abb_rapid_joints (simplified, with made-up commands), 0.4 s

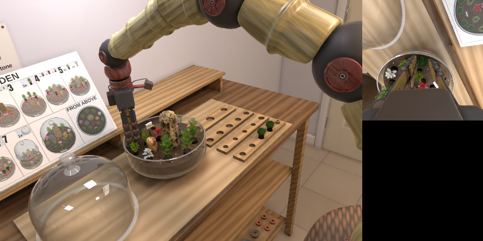R joints 19 37 20 61 0 62 -59, 725 -236 127, 0 1 -100, 64 -77 -1, 36. Torso joints 247. Camera 223 422 644, 38 -77 -51, -92 -39 -9
MoveAbsJ [18.9,36.6,20.4,60.8,0.3,62.3,-58.6], v10, fine, tool0;
g_MoveTo 36.2;
Set_torso [246.8];

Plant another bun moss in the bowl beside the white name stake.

MoveAbsJ [19.2,33.9,17.6,60.1,0.3,68.5,-57.1], v200, fine, tool0;
